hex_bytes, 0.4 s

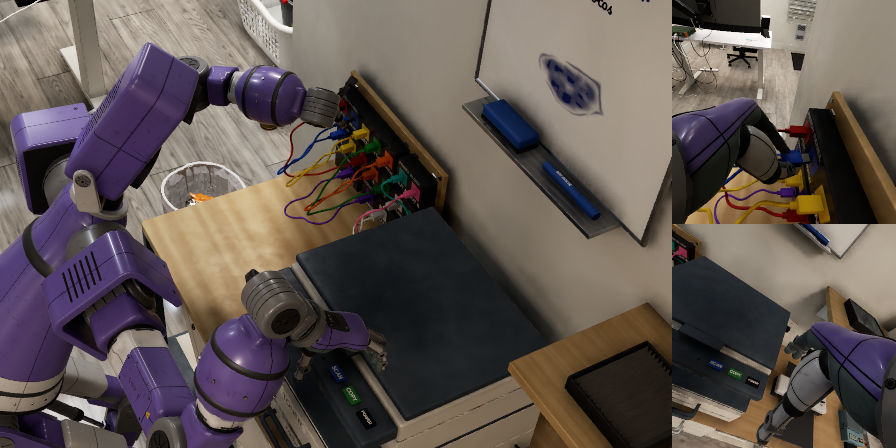R 54 1216 917, 0 100 0, 92 0 38, 96, tips 15 -12 123, 21 106 124, 4 106 125, -13 107 122. L 68 1426 1738, 53 78 33, 65 -12 -75, 4, tips 13 -32 125, 16 -57 126, 7 -45 62, -10 -44 56. Base. Camera 1675, 3 71 70, 100 -4 0

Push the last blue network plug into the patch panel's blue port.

8008008008008008000008008008008008008008008008008008008007E28088017CB7908CCFFF800800800800800800800800800800800800800800800
